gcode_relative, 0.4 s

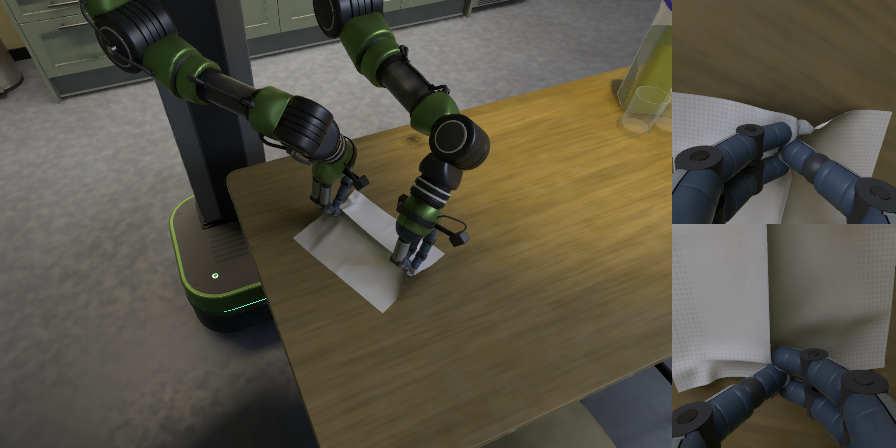R 475 143 792, 2 -4 -100, 40 -91 5, 0, tips 0 -7 145, 12 2 146, -12 3 146. L 650 220 792, 3 -6 -100, 41 -91 6, 0, tips 0 7 145, 12 -4 147, -12 -2 146. Camera 1054 -79 1463, -60 24 -76, 37 93 -1

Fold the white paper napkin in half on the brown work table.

T1 G91 G1 X0.4 Y-0.9 Z9.9 A-1.2 B-0.5 C0.3 S0.0
T2 G91 G1 X0.2 Y-0.3 Z10.2 A-1.7 B-0.9 C0.0 S0.0
